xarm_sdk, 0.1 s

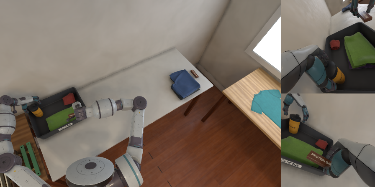R 730 -88 176, 9 -1 -100, 99 -13 9, 32, tips 20 31 153, 30 83 155, 6 84 154. L 986 217 149, 1 -2 -100, -35 94 -2, 94, tips 21 -1 154, 30 -115 155, 6 -115 155. Base. Camera -56 -58 1546, 41 -36 -84, -55 -83 8
right.set_servo_cartesian([730.0, -87.8, 175.8, 174.8, -0.3, 82.5])
right.set_gripper_position(227)
right.move_thumb(20.4, 31.2, 153.2)
right.move_index(29.7, 83.0, 155.0)
right.move_middle(5.6, 83.5, 154.0)
left.set_servo_cartesian([986.1, 217.4, 149.3, -178.9, -0.1, -159.6])
left.set_gripper_position(671)
left.move_thumb(21.4, -0.7, 153.5)
left.move_index(29.9, -115.1, 154.8)
left.move_middle(5.6, -114.9, 154.6)
base.move(0.0, 0.0, 0.0)

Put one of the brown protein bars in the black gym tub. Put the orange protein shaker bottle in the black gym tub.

right.set_servo_cartesian([729.8, -87.9, 176.1, 174.8, -0.3, 82.5])
right.set_gripper_position(120)
right.move_thumb(22.4, 41.1, 151.2)
right.move_index(29.6, 76.8, 153.6)
right.move_middle(5.8, 81.2, 153.3)
left.set_servo_cartesian([986.2, 217.4, 179.0, -179.0, -0.1, -159.6])
left.set_gripper_position(674)
left.move_thumb(21.5, -0.8, 153.5)
left.move_index(30.3, -115.4, 154.8)
left.move_middle(5.7, -115.2, 154.6)
base.move(0.1, -0.1, 0.0)
